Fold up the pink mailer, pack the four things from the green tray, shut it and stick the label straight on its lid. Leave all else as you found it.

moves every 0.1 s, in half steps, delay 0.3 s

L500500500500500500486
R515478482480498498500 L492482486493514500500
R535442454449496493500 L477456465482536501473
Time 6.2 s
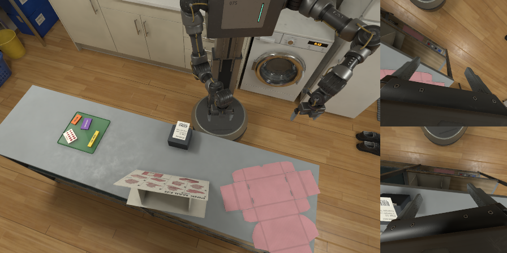C562 R536789412500600500600500503110e511760481 L645769401500600500600500503110e683674440

R551414437428492489500 L467436452473550502500
R558404438424488485500 L463430450470554501476
R562400444426484481500 L462430448469554502500
R566396451430480476497 L463430445470554501486
R571398463436474475500 L467434448470552501500e508466509
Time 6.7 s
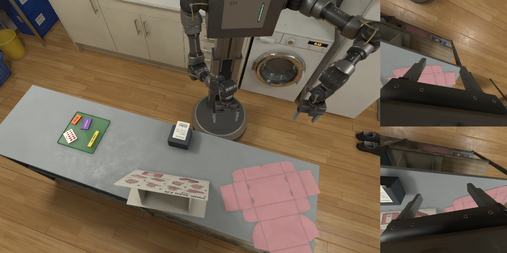C562 R544776403506593464600497508110e505760481 L641760394497599487597499477076e684670441

R569406475446470476500e380414387 L467438452473548502500
R568408485453464476500e412414406 L466438455473548502486
R574406496456454477500e454448450 L464434454473550502500
R580400506461446481497e471454459 L464432454472552503486
R584400516472438489500e476426433 L464430454472554503500
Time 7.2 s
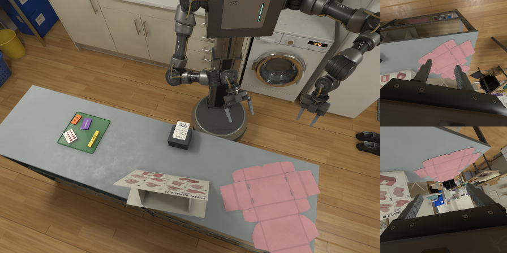C562 R562750393533556424594489533107e476747460 L631742380485593466576489436049e686661443

R577412520487436501500e486394406 L464434454472550503486
R558436515503444517500e507364391 L467442457475544501500
R539452512516454530500 L470448462478540502500
R522458506525470543497 L471446466478542502486
R505458497534490554500 L467438464474548504500
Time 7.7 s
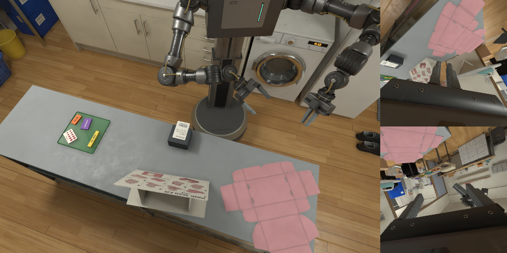C562 R582726396573534441565493576104e468729442 L621725368464582455541471414014e687657445

R488454488539512563500e608274431 L472442468476542503500
R473454481539530565500e611258464 L485468483487522501500
R468460482530534554500e596302494 L497492495496506500500
R478474490516522530500e557394506
L498498501
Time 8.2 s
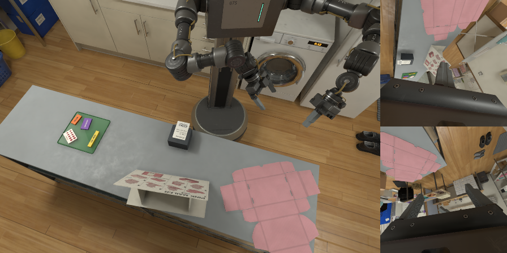C562 R584716395555575465558496582101e485683419 L614711359447573457508453412000e684654443

hold
hold
hold
hold
R505498501
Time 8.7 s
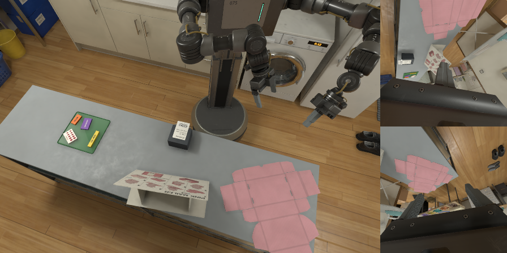C562 R580712393536587467568500573101e497658418 L614711359446572457508453412000e684654443

hold
hold
hold
hold
B502500509
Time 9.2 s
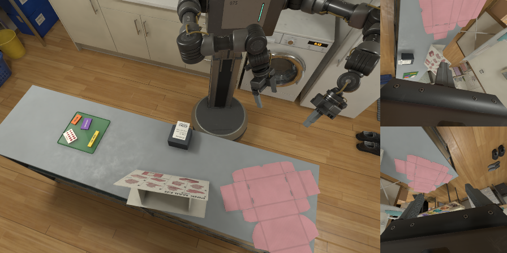C562 R581711393535587467568500573101e497658418 L614711359446572457508453412000e684654443

B506500525
L505500501 B511500543
R509500499 B514501556
R511502498 L511504498 B516501565
B516501566
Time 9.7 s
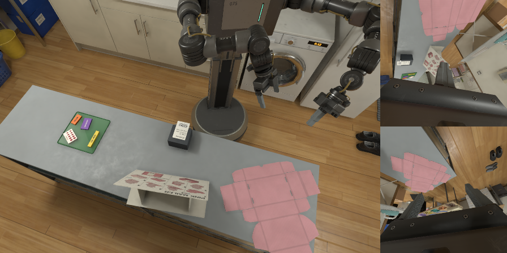C562 R586711393537587468565500576101e501658415 L620710360449572454511453413000e686654445

B514501558
B511501548
B508500531
R491498501 L491496501 B504500512
R491498496 L491498496 B508500498
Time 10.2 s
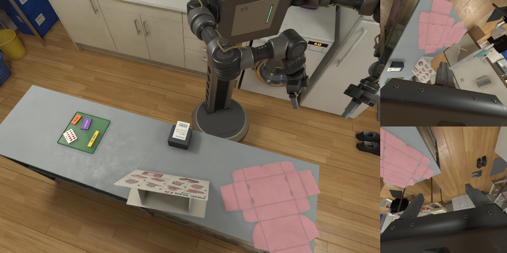C562 R619712394543588478546500589101e529658397 L660711370459572444531453417000e704654468

B519500489
B532500482
B542499476
R505508485 L504510484 B551499471
B557498469
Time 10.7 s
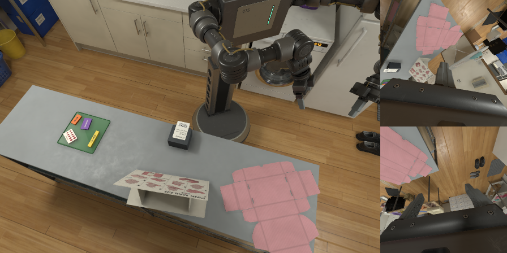C562 R622710391544587478545501589101e536657391 L663710367461572443532452418000e707654468

B559498469
B558498469
B554499473
B547499475
R501498506 B538499479
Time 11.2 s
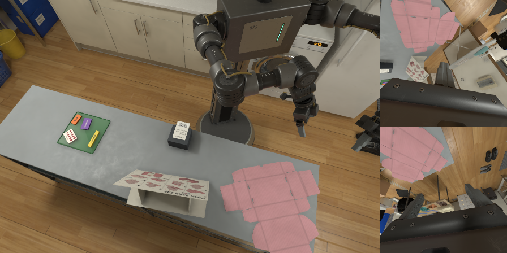C562 R616712356541587474554500584101e530658368 L654711328455572448523453415000e709654428

B526500485
L499496510 B513500494
hold
hold
hold
